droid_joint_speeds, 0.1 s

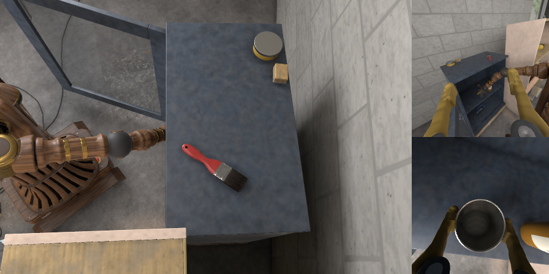R joints 76 28 36 46 -115 -28 -77, 614 -457 68, 45 -39 -80, -65 -76 0, 84. L joints 148 64 60 118 -1 -30 130, 401 109 726, 25 -96 -12, -95 -27 14, 100. Torso joints 305. Camera 262 -775 1492, 27 22 -94, 76 -64 7

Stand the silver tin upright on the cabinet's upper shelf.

[0.00, 0.00, -0.03, 0.04, -0.18, 0.00, 0.21, 0.00, 0.00, 0.00, 0.00, 0.00, 0.00, 0.00, 0.00, 0.00, 0.000]
